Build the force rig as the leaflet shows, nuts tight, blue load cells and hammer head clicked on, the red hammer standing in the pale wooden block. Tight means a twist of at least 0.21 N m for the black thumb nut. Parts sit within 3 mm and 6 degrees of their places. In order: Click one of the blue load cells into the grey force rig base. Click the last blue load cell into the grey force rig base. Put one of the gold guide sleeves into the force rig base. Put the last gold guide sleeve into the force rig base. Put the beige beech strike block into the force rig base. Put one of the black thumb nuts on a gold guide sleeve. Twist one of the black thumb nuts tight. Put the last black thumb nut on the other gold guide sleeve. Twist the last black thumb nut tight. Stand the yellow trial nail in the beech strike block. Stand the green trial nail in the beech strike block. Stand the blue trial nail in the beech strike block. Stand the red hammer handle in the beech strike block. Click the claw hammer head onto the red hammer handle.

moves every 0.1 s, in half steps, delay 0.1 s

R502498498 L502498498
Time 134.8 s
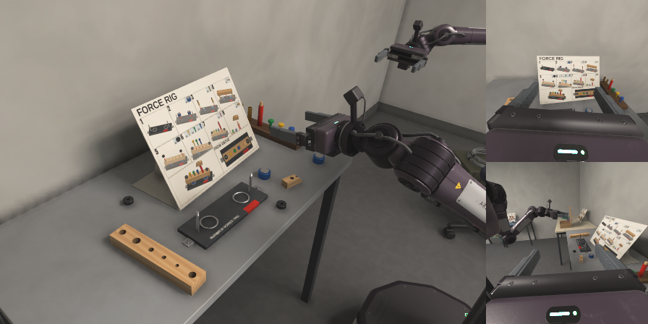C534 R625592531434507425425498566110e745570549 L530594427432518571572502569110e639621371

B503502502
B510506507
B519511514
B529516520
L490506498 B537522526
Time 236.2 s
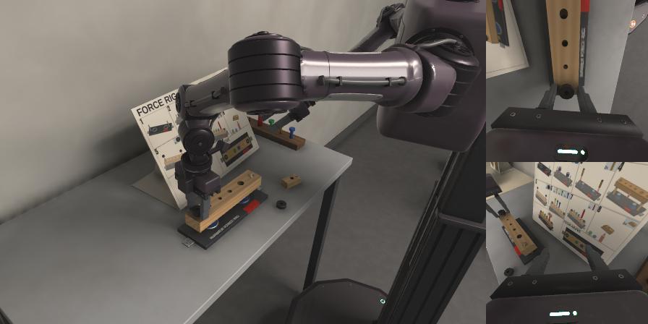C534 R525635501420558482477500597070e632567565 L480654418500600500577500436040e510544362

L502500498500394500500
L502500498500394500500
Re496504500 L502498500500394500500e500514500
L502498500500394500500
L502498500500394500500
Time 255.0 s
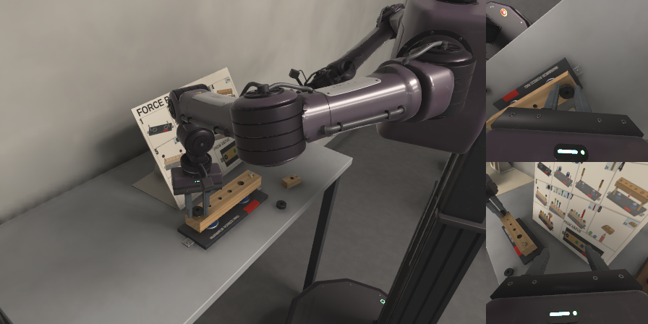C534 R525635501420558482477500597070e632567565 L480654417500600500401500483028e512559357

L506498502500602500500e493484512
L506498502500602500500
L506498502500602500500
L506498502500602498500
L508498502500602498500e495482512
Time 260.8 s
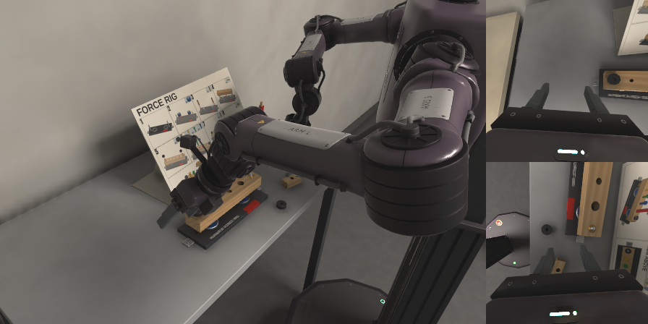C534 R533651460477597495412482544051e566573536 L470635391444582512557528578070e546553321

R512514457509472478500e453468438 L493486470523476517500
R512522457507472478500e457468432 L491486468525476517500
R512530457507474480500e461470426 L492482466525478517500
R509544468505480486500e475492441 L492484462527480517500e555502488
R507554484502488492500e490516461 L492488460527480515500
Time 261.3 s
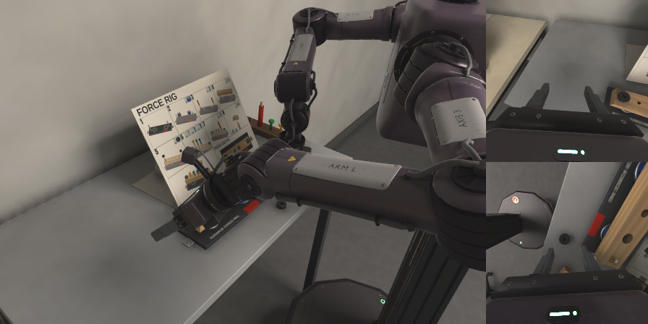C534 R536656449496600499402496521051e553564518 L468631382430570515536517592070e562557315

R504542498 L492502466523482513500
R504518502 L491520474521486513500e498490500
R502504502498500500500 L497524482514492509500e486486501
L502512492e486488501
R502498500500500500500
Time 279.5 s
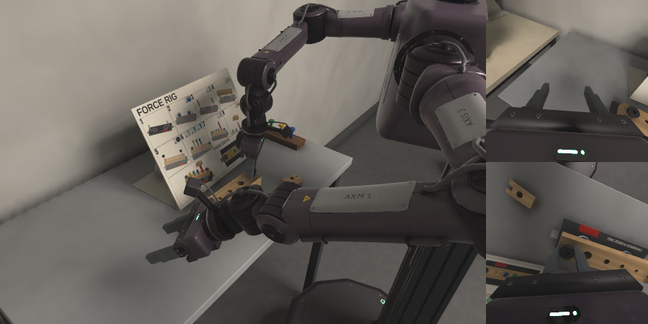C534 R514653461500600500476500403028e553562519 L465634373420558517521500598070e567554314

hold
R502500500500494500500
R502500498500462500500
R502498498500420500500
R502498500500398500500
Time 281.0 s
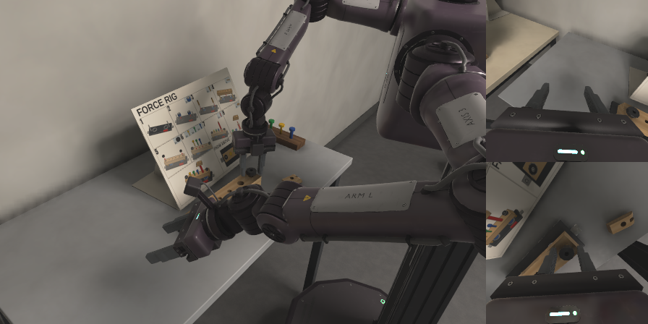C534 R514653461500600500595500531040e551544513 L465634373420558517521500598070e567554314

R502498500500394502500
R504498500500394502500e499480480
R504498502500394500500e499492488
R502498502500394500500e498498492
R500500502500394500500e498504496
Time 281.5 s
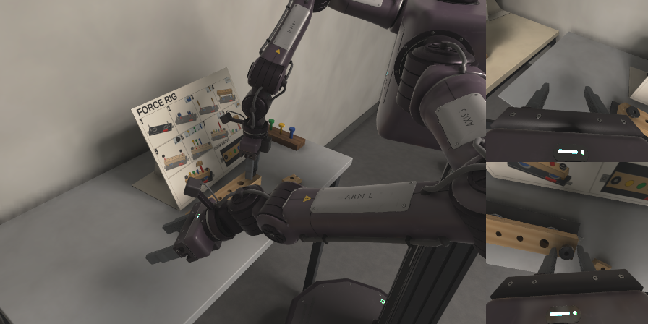C534 R514653461500600500524500597040e551537508 L465634373420558517521500598070e567554314

R502500502500394500500e498508498
R504498500498394500500e500502502
R504498500498394500500e500500500
R502498502500394500500e498502494
R502498502500396500500e498506498
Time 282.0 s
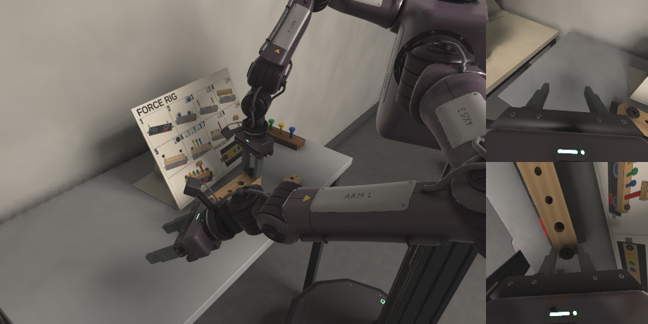C534 R514653461500600500431500572040e551537508 L465634373420558517521500598070e567554314

R502498500500394500500e498506498
R502500500500394500500e498502494
R504500500500394500500e498502494
R504498502500394500500e500498498
R502498502500396500500e500496496
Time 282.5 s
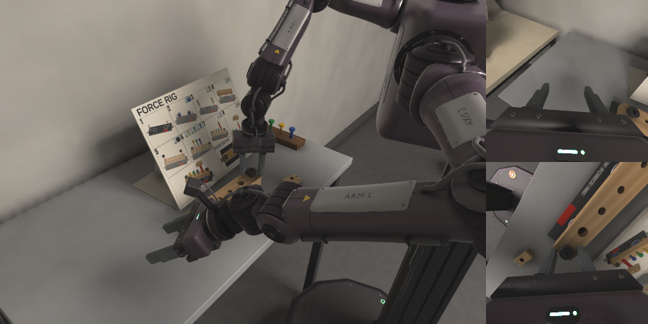C534 R514653461500600500400500490040e551537508 L465634373420558517521500598070e567554314

R502498502500430500500
R502498500500474500500
hold
R502500500500500500460
hold
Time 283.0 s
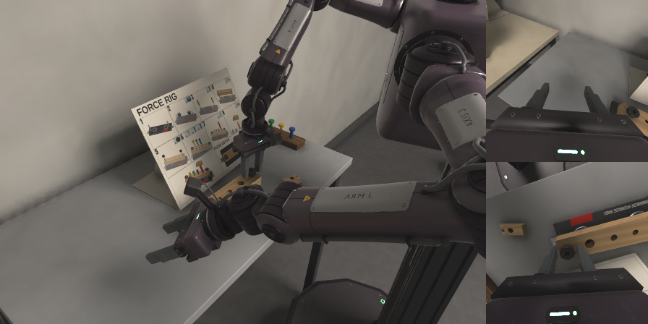C534 R514653461500600500425500434040e551536507 L465634373420558517521500598070e567554314

R504498502
hold
hold
R504498502
R504498502500504500500
R504498502500536500500
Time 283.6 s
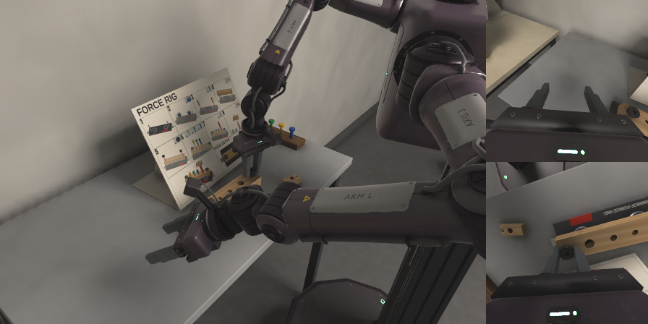C534 R514653461500600500425500434028e551536507 L465634373420558517521500598070e568554314

R504498502500578500500
R504498502500602500500
R504498502500606500500
R504498502500606502500
R504498502500606502500
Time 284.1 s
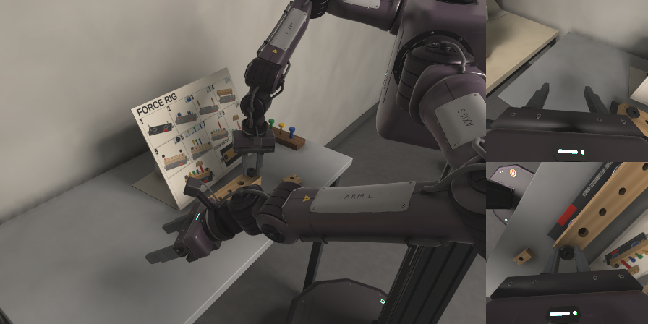C534 R514653461500600500401500488028e551543512 L465634373420558517521500598070e568554314

R504498502500606500500
R502498502500606500500
R502498502500606502500
R502498502500606500500
R502498502500606500500
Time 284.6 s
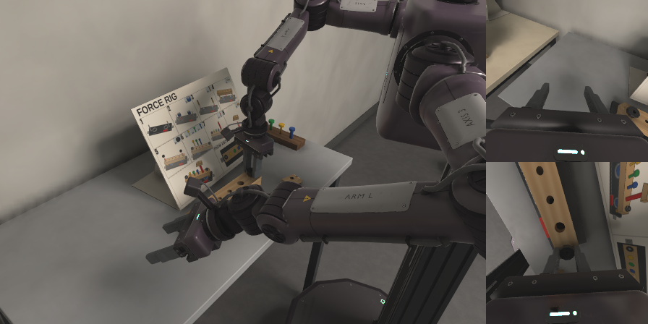C534 R514653461500600500445500583028e552552517 L465634373420558517521500598070e568554314

R502498502502606500500
R502498502500608500500e500506498
R502498502500608500500
R502498504502606500500e496500492
R502498504500606500500e496498494
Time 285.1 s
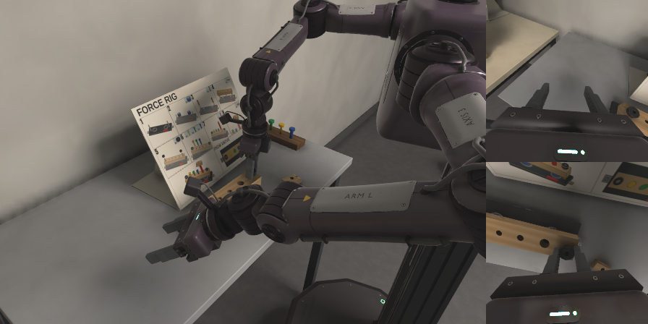C534 R514653461500600500542500591028e552558518 L465634373420558517521500598070e567554314

R502498504500606500500e496494494
R502498504502606500500
R504498504502606500500e498500494
R504498504500606500500e496492494
R504498504500606500500e496496494
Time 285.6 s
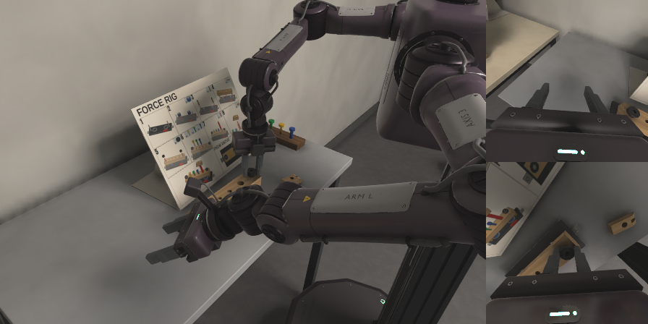C534 R514653461500600500599500513028e552558518 L465634373420558517521500598070e567554314

R504498504500606500500e498502496
R504498504500606500500e496502492
R504498504500606500500e496502492
R504498504500608500500e498500496
R504498504500606500500e498504496
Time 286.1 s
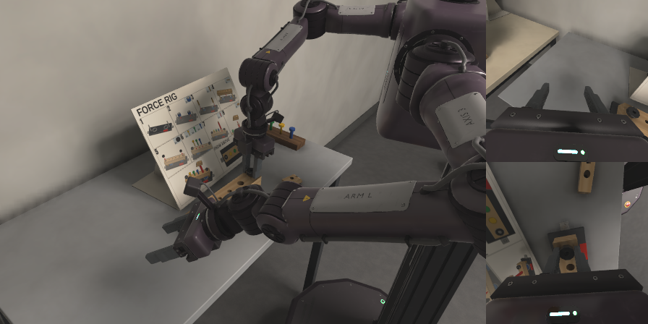C534 R514654461500600500564500423028e552558518 L465634373420558517521500598070e567554314

R504498504500606500500e498504496
R504498504500604500500
R504498502500570500500
R504498502500528500500
hold
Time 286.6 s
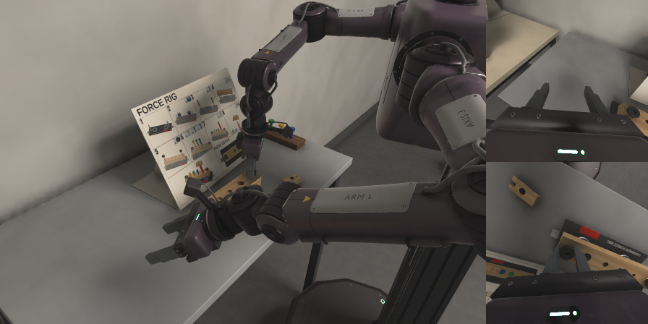C534 R514654461500600500483500401028e553561519 L465634373420558517521500598070e568555314

hold
R504498502500498500512
hold
hold
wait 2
R504498500
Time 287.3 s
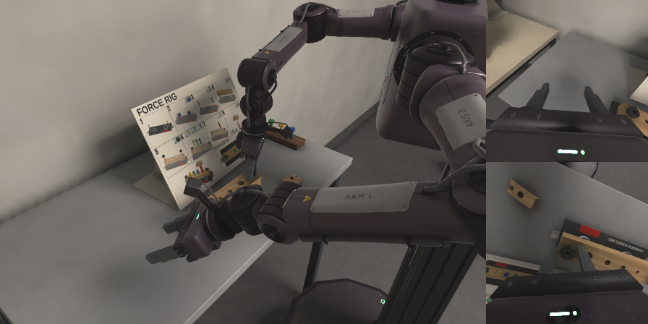C534 R514654461500600500477500403039e553561519 L465634373420558517521500598070e568555314

R504498500500482500500
R502498500500442500500e496478494
R502500500500408500500
R502498500500396500500
R504498500500394500500e493468486
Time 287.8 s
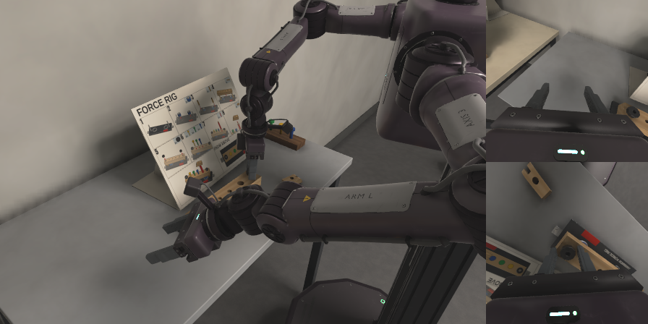C534 R514654461500600500516500401040e552557518 L465634373420558517521500598070e568555314

R504498500500394500500
R504498500500394500500
R502500502500394500500e495468482
R502498502500394500500
R502498502500394500500
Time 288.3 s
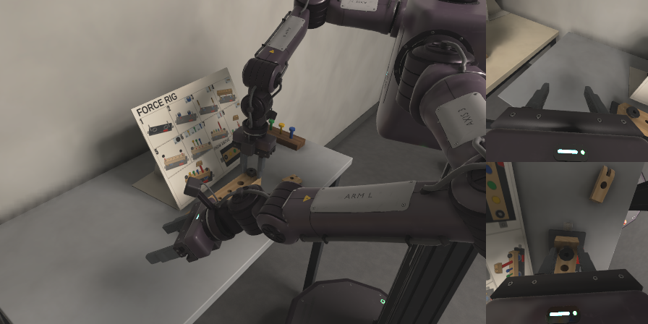C534 R514654461500600500592500462040e551548515 L465634373420558517521500598070e567554314

R504498500500394500500e497468478
R504498500500394500500
R502498502500394500500
R502498502498396500500
R502498502498396500500e499488486
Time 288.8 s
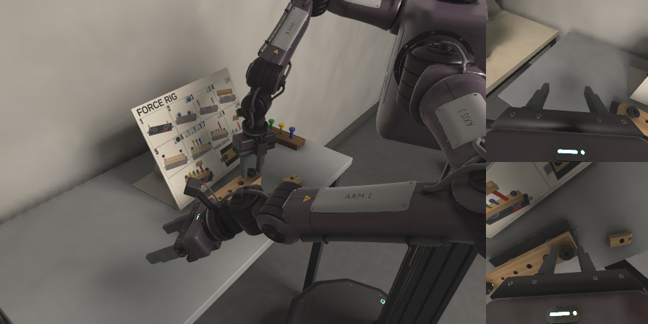C534 R514654461500600500587500549040e551540509 L465634373420558517521500598070e567554314

R504498500500394500500e498500494
R504498500500394500500e498504496
R502500500500394500500e498504496
R502500502500394502500e498504496
R502498502500394500500e500498498
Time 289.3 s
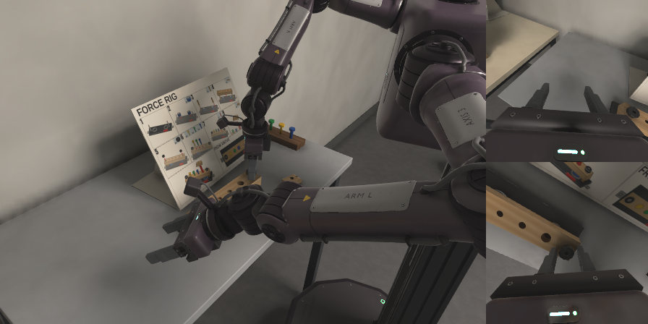C534 R514654461500600500495500600040e551538508 L465634373420558517521500598070e567554314

R502498502500394500500e500496496
R502498500500394500500e500498498
R504498500500394500500e500500500
R502498500498394500500e498506498
R502498502500394500500e498504496
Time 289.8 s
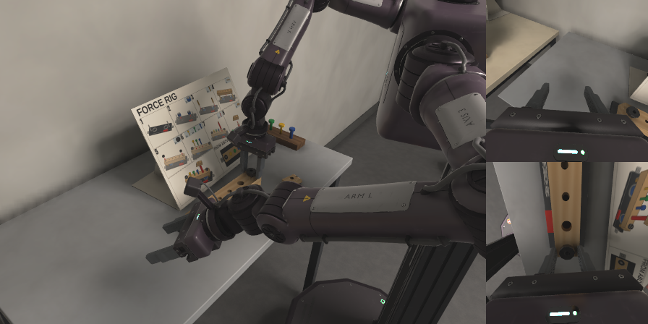C534 R514653461500600500418500557040e551537508 L465634373420558517521500598070e567554314

R502500502500394500500e498502494
R504500500500394500500e498502494
R502498500500394500500
R502498502500410500500
R502498502500452500500
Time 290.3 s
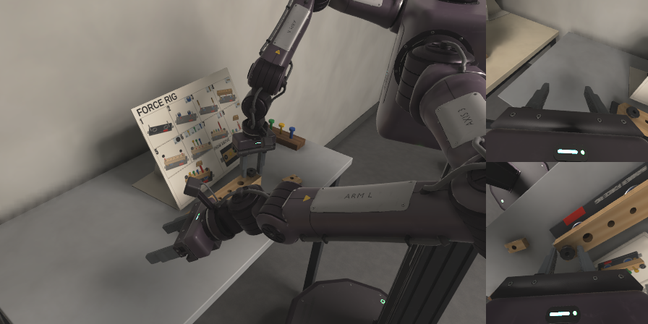C534 R514654461500600500412500452040e551536507 L465634373420558517521500598070e567554314

R504498500
hold
R502498502500500500460
hold
hold
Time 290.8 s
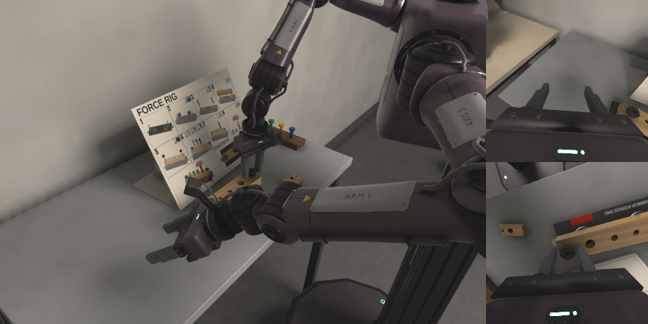C534 R514653461500600500425500434040e551534505 L465634373420558517521500598070e567554314

hold
hold
hold
R504500502500518500500
R504500502500558500500
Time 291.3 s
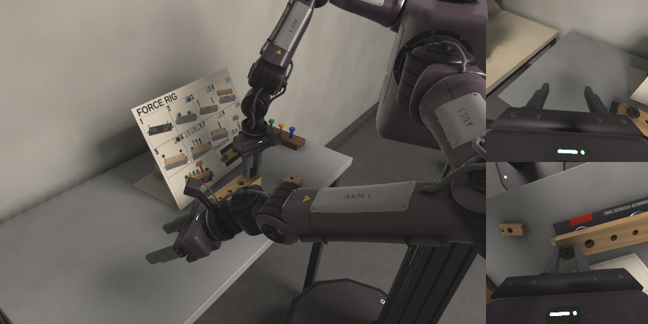C534 R514653461500600500425500434028e551534505 L465634373420558517521500598070e567554314

R504500502500592500500
R504500502500604500500
R504500502500606502500
R504500502500606502500
R504500502500606500500
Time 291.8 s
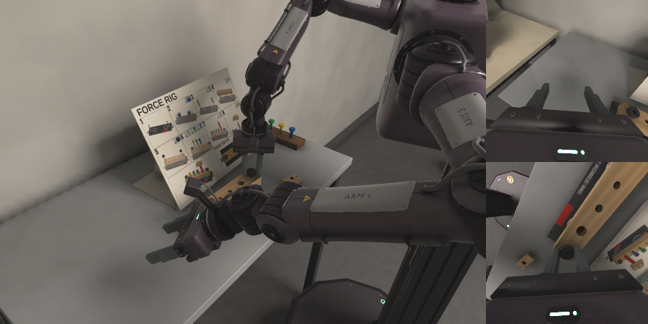C534 R514653461500600500400500508028e551541511 L465634373420558517521500598070e567554314

R504500502500606500500
R504500502500606502500
R502500502500606500500
R502500502500606500500
R502500502500606500500
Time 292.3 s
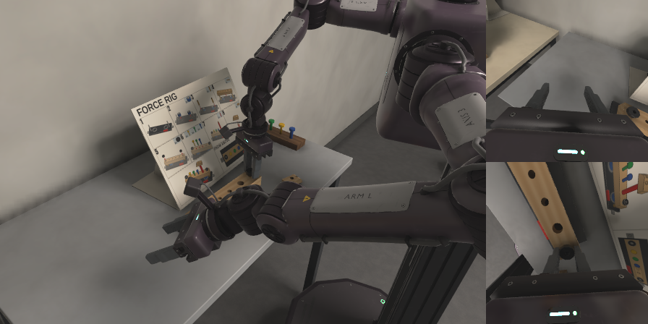C534 R514654461500600500453500588028e551551516 L465634373420558517521500598070e567554314

R502500502500608500500
R502500502500606500500e504524504
R502500504500606500500e498506496
R502500504500606500500e498502496
R502500504500606500500e498498496
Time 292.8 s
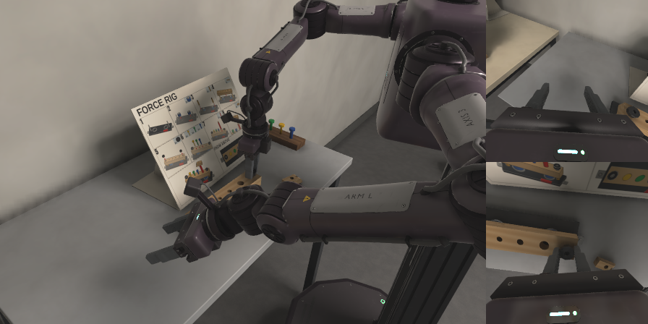C534 R514654461500600500550500587028e552558518 L465634373420558517521500598070e567554314

R502500504500606500500e500504498
R504500504500606500500e498502496
R504500504500606500500e498504496
R504500504500606500500e498500496
R504500504500608500500e498496496
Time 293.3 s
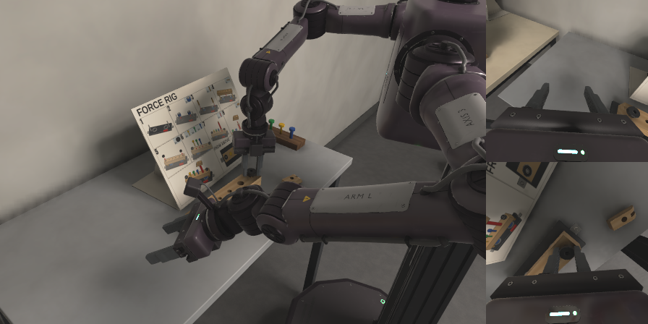C534 R514654461500600500599500514028e553558518 L465635373420558517521500598070e567554314

R504500504500606500500e498500496
R504500504500606498500e496502492
R504500504500606498500e498502494
R504500504500606500500e496498492
R506500504500606500500
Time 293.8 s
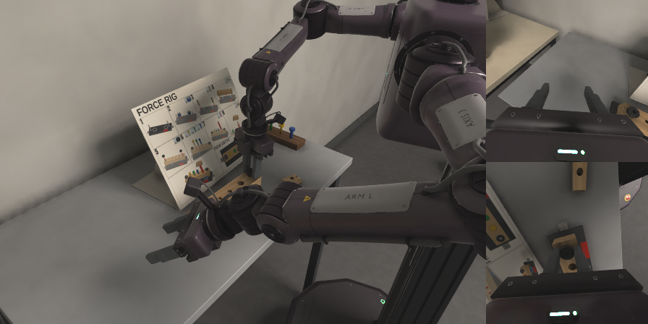C534 R514654461500600500564500423028e552558518 L465634373420558517521500598070e567554314

R506500504500606500500e500518498
R506500504500588500500
R506500502500548500500
hold
hold
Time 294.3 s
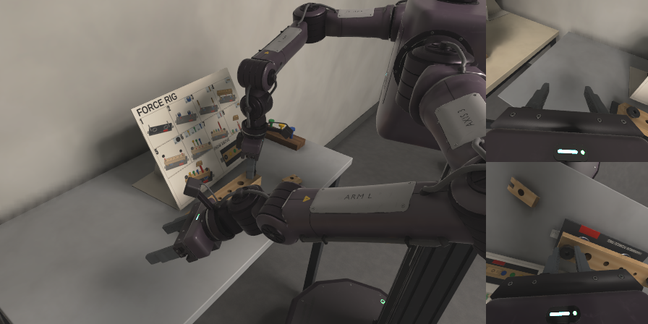C534 R514654461500600500479500402028e553561519 L465634373420558517521500598070e567554314

R504498502500500500500
hold
hold
hold
R504498502500498500512
hold
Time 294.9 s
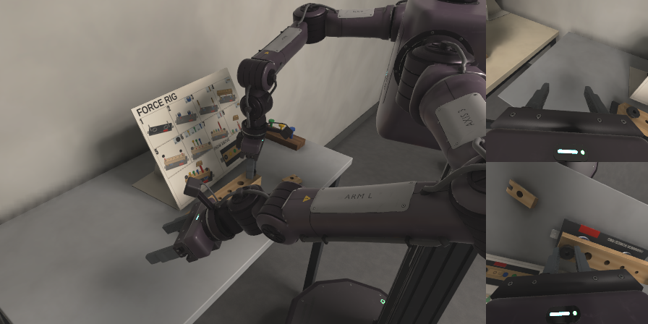C534 R514654461500600500477500403028e553562519 L465634373420558517521500598070e567554314

hold
R504498500
hold
R502500500500472500500
R502500500500430500500
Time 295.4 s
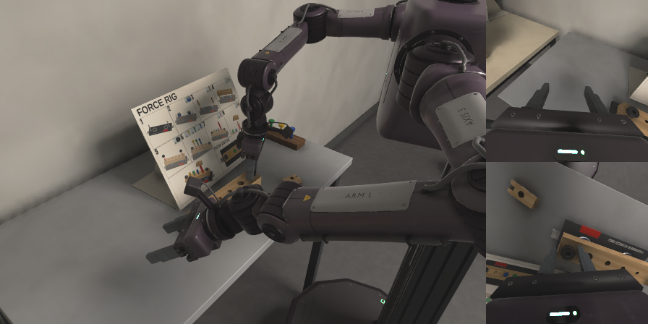C534 R514654461500600500481500402040e553561519 L465634374420558517521500598070e567554314

R502498500500406500500
R504498500500400500500e493470488
R504498502500398500500
R502498500500398500500
R502498500500398500500e495472486
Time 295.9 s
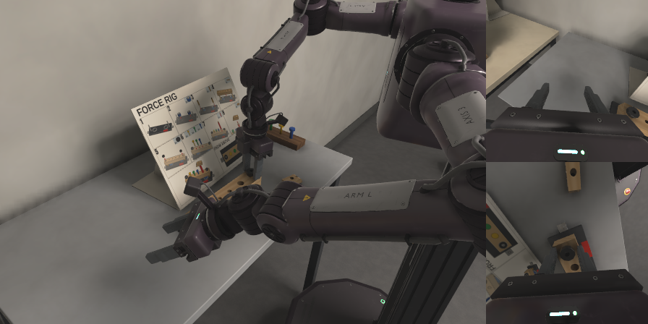C534 R514654461500600500557501418040e552555517 L465634373420558517521500598070e567554314

R502498502500398500500
R504498502500400500500e495466482
R504498500500400500500 Le492498502
R502498500500398500500
R502500500500398500500
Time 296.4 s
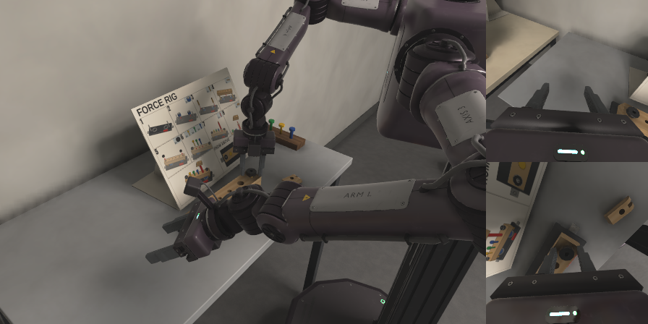C534 R514654461500600500600500500040e551546514 L465634373420558517521500598070e567554314

R502496502500398500500e497466474
R504498502500400500500
R502498500498400500500
R504498502498398500500e499490486
R504498502500398500500e498502494
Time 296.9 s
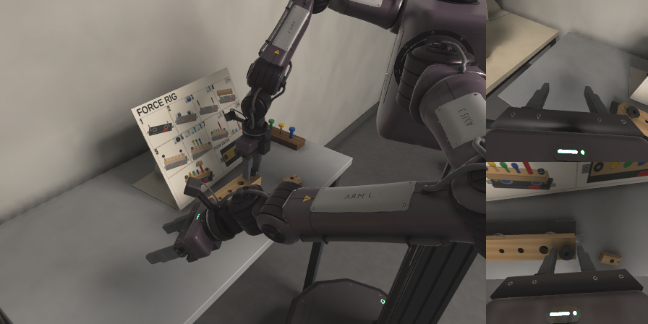C534 R514654461500600500557500582040e551538508 L465634373420558517521500598070e567554314

R502500502500400500500e498506498
R502500500500400500500e498502496
R502498500500398500500e498502494
R502498500500398500500e500504502
R502498502498400500500
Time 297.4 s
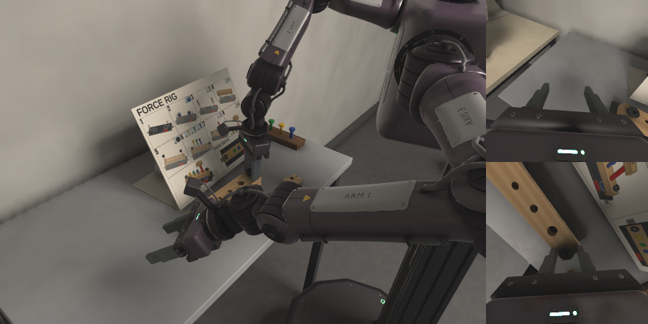C534 R514654461500600500456500590040e550538508 L465634373420558517521500598070e567554314

R504498502500398500500e500496496
R504498500500398502500e498508498
R504500500500398500500e498508500
R502498502500400500500e498504496
R502498502500426500500
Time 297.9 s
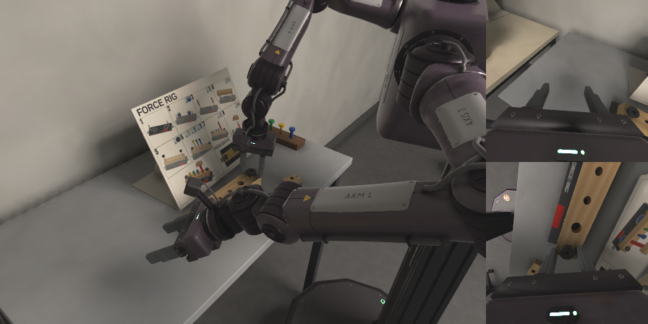C534 R514654461500600500403500524040e551538508 L465634373420558517521500598070e567554314

R502498502500466500500e498504496
hold
R502500500498500500460
hold
hold
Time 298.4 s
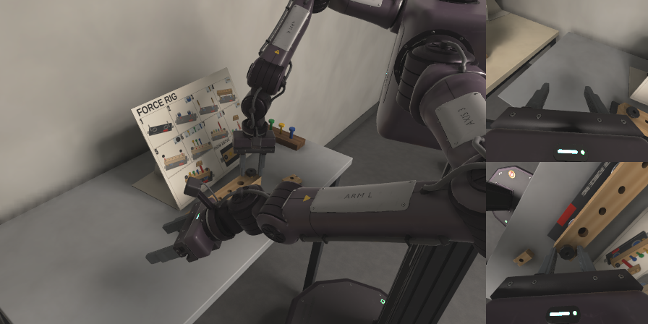C534 R514654461500600500401500490040e551538508 L465634373420558517521500598070e567554314

hold
hold
hold
hold
R504498502500528500500
R504498502500572500500
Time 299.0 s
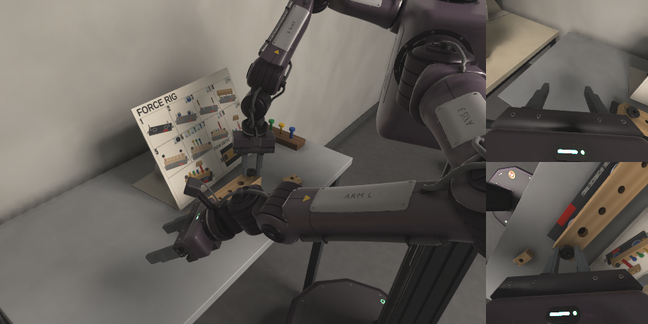C534 R514654461500600500400500490028e551538508 L465634373420558517521500598070e567554314

R504498502500598500500
R504498502500604500500
R504498502500606500500
R502498502500606500500
R502498502500606500500
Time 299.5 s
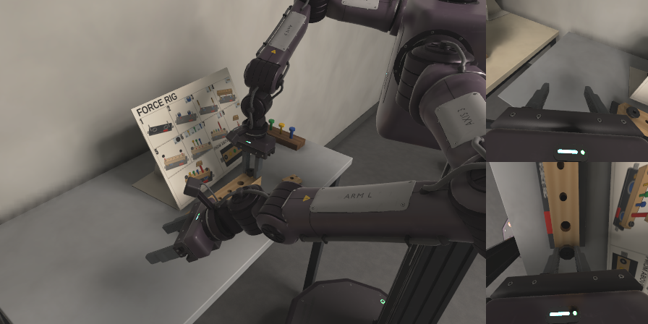C534 R514654461500600500427500568028e551546514 L465634373420558517521500598070e567554314

R502498502500606500500
R502498502500606500500e500528504
R502498502500606500500
R502498502500604500500
R502498504500604500500
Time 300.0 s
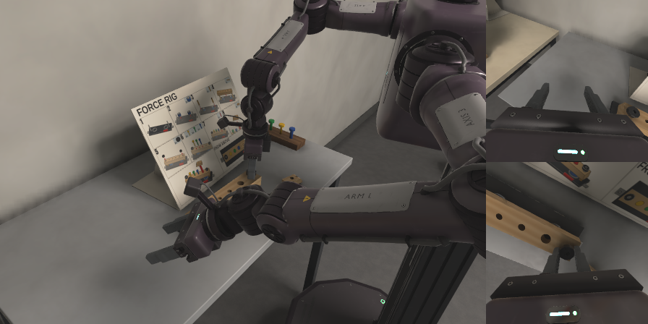C534 R514654461500600500519500598028e552555517 L465634373420558517521500598070e567554314

R502498504500606500500e500512498
R502498504500606500500e498500496
R502498504500578500500e498498496
R504498504500534500500
R504498504500508500500
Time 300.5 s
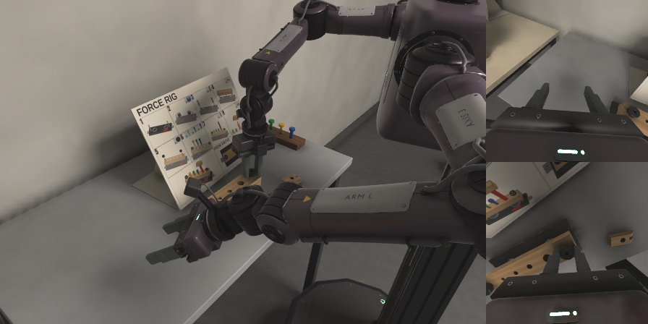C534 R514654461500600500587500549028e552559518 L465635373420558517521500598070e567554314

hold
hold
R504498504500516500500
R504498504500544500500e496496494
R504498504500560500500e496492494
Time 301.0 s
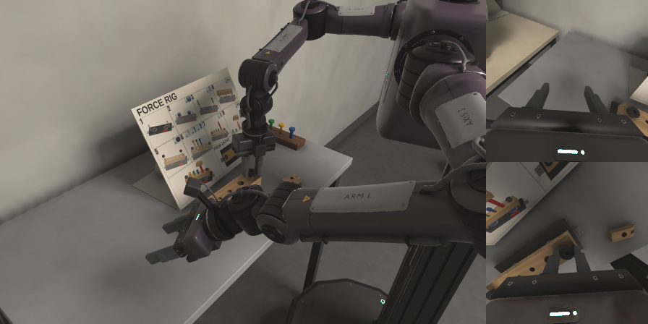C534 R514654461500600500593500536028e552559518 L465634373420558517521500598070e567554314

R504498504500566500500
R504498504500566500500e498500496
R504498504500566500500e498494496
R504498504500566500500
R504498504500568500500e498500496
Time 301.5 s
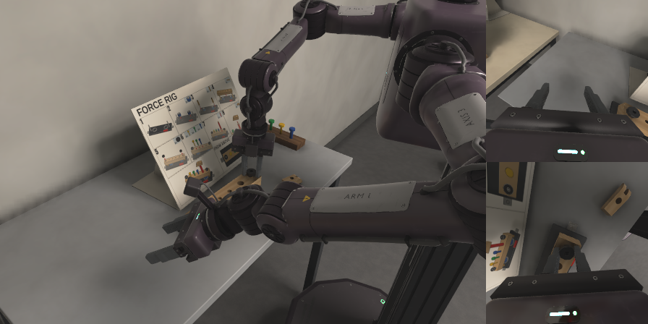C534 R514654461500600500597500477028e552558518 L465634373420558517521500598070e567554314

R504498504500568500500e498494496
R504498504502568500500
R504498504500570500500e498500496
R504498502500570500500e498494496
R502498502500552500492
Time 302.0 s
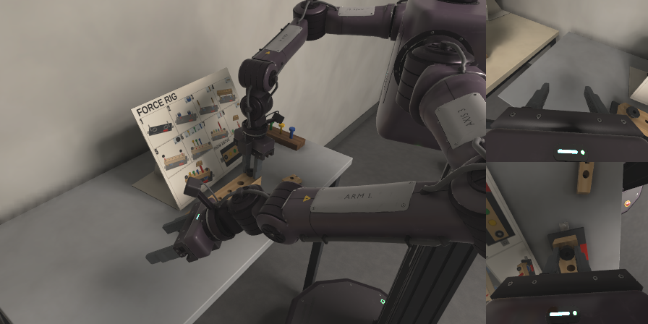C534 R514654461500600500565500424029e553558518 L465634373420558517521500598070e567554314

R500498500500524500500
hold
hold
hold
hold
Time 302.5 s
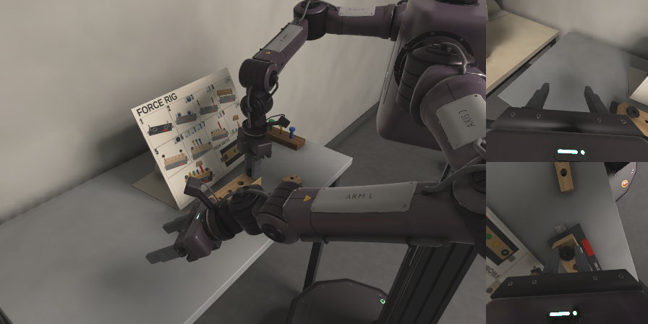C534 R514654461500600500546500411029e552559518 L465634373420558517521500598070e568555314

R500498502500500502510
R500498502500500502508
R504500500500490500500
R504500500500452500500
R504498500500416500500
